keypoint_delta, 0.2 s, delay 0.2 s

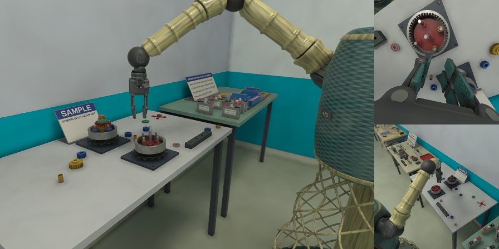R -197 295 984, -2 100 0, -97 -2 -25, 30. Base. Camera 483, 1 33 94, 100 -3 0

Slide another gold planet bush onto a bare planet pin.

R470541579500500506504501493
